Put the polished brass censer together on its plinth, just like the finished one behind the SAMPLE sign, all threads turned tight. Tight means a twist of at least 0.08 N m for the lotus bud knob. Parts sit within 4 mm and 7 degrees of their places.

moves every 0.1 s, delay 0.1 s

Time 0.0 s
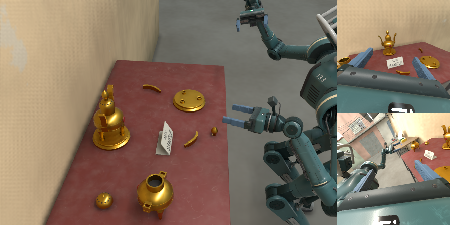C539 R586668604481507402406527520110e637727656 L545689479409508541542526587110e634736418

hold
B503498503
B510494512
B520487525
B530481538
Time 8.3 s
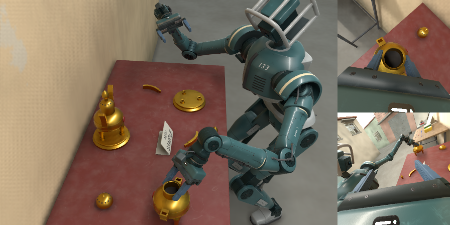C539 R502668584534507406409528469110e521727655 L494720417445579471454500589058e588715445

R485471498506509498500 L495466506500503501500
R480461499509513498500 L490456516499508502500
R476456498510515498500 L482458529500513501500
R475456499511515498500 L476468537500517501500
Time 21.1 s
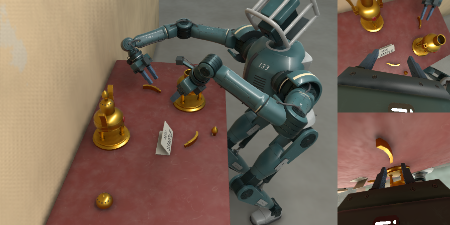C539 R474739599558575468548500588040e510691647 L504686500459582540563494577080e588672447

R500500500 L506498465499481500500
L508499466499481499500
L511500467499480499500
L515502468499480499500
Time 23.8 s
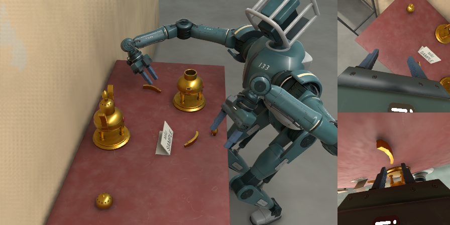C539 R474741599558575468548500588040e510692647 L534692450450584478460500592080e624681437

R500522499
R500521500
R500516500
R500508500
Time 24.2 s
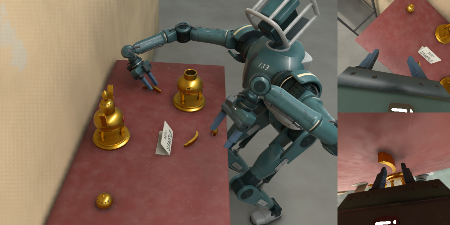C539 R474749598559574468548500588040e510696646 L534692450450584478460500592080e624681437

R500503500
hold
R500500500500500500460
hold
hold
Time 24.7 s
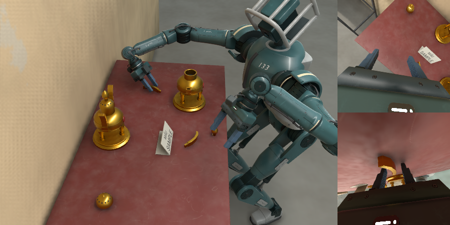C539 R474750598559574468548500588036e509697645 L534692450450584478460500592080e624681437

hold
hold
hold
hold
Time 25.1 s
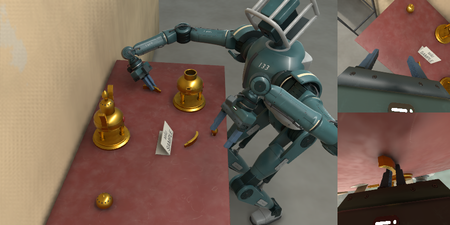C539 R474750598559574468548500587012e509697645 L534692450450584478460500592080e624681437

hold
R500492500e500492500 Le501500500
R500483499
R498473494501499503500
R495469488503498505500
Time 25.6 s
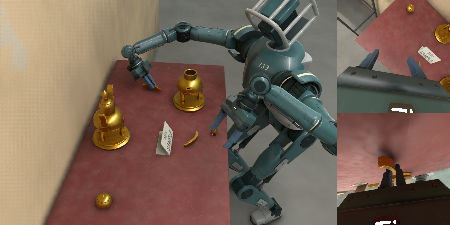C539 R474747598559574468548500588012e509694646 L534692450450584478460500592080e624681438

R490475476505497510500
R486486465506496514500
R486492461507495517500
R488491461507495517500
